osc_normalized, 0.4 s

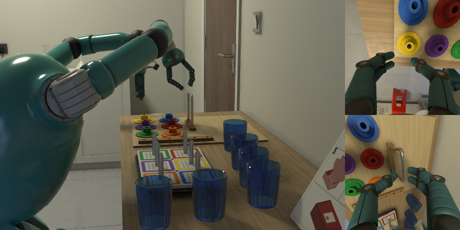R 631 88 180, 38 -16 -91, 83 -37 41, 21, tips 0 -19 145, 12 19 147, -12 19 147. L 530 283 120, 1 0 -100, -38 -92 0, 34, tips 0 27 146, 12 -25 147, -12 -25 146. Base. Camera -230 -1306 436, 49 84 -22, 87 -50 -1

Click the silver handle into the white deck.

[0.005, -0.001, -0.007, 0.000, 0.000, 0.000, 0.67, 0.000, 0.000, 0.000, 0.000, 0.000, 0.000, 0.000, 0.000, 0.000, 0.003, -0.005, -0.185, 0.000, 0.000, 0.000, 0.45, 0.000, 0.000, 0.000, 0.000, 0.000, 0.000, 0.000, 0.000, 0.000, 0.000, 0.000, 0.000]
